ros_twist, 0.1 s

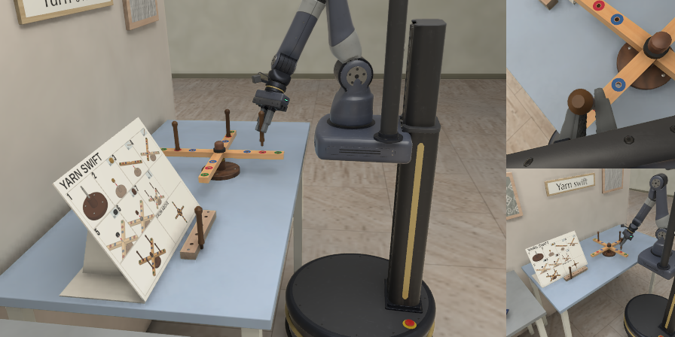R 340 166 164, 26 50 -83, 89 -45 0, 13. Base. Camera 19 1650 670, 21 -89 -39, -98 -22 -4

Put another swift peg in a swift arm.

twist: {linear: {x: 0.002, y: 0.001, z: -0.014}, angular: {x: 0.00, y: 0.00, z: 0.00}}
gripper: {position: 0.009}
cmd_vel: {linear: {x: 0.000, y: 0.000}, angular: {z: 0.00}}
